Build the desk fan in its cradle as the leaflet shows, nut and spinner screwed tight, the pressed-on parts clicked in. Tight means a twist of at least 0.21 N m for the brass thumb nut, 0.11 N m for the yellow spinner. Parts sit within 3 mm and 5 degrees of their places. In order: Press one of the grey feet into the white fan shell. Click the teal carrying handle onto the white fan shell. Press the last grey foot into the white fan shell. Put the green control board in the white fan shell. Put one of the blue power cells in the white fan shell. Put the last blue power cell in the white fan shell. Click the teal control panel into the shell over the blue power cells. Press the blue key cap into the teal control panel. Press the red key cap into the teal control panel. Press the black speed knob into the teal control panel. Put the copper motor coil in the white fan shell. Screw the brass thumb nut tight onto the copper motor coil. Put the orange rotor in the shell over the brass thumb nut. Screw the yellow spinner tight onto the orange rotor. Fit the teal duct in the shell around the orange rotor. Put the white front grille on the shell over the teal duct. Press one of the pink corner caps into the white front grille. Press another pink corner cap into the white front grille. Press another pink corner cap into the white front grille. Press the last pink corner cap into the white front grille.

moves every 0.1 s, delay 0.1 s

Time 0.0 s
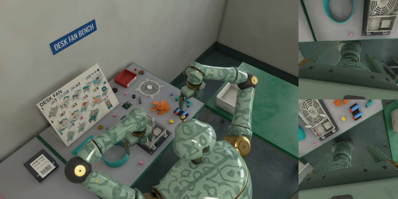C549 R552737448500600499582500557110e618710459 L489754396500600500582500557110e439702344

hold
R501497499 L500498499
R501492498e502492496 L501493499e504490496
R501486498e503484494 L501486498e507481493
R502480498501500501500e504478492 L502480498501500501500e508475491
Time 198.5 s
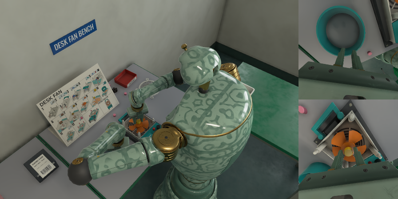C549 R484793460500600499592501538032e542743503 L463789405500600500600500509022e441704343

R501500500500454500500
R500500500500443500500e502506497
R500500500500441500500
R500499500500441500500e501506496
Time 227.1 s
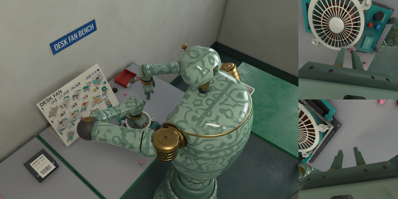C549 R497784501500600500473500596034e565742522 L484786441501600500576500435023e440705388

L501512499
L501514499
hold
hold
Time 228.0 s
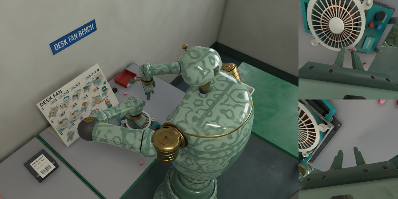C549 R497784500500600500473500596034e565742522 L484786441501600500576499435023e440706389

L501504500501500501511
L501494500501501501500
L502489499501504501500
L501486499501507502500
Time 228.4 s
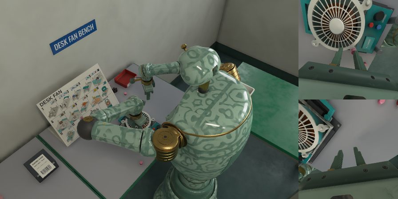C549 R497784501500600500473500596034e565742522 L484785442501600500575499434034e440705389

L500492499500505501500
L500497501500502500500
hold
hold
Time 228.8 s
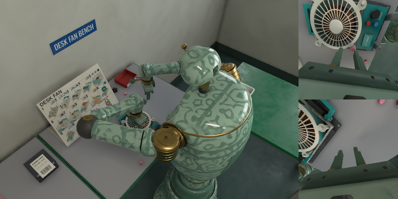C549 R497784501500600500473500596034e565742522 L484782441500600500571500429034e440703389

B500500501
L500500499 B500500509
B500500524
L500500499 B500499541
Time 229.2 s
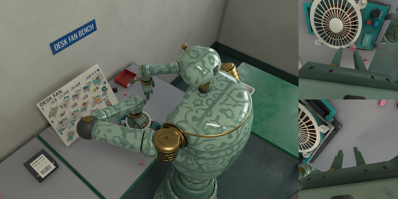C549 R495784500500600500472500596034e564742522 L483782440500600500572500431034e440702387

B499499555
B499499564
B500499566
B500499564
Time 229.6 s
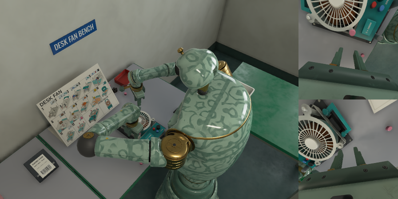C549 R480784486500600500456500590034e546742520 L479782425500600500583500444034e445703368

B499499557
B499499544
R501499500 B500499528
hold
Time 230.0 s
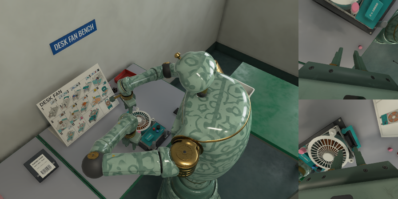C549 R469784472500600500443500582034e527742515 L477782412500600500590500457034e453703349

hold
hold
hold
hold
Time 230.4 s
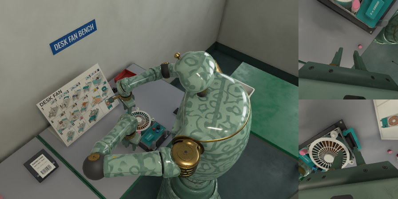C549 R468784472500600500442500581034e525742515 L477782411500600500591500458034e454703347

hold
R500499501 L501500500
R499495508 L505500497
R498493517 L510502493
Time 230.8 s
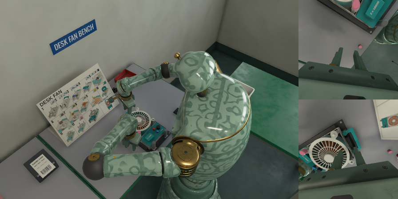C549 R468783472500600500442500581034e525742515 L477782411500600500591500458034e454703347

R497500528 L515512491
R495508537 L519524489
R495513542 L522531487500501500500
R494515545500501500500 L522532486
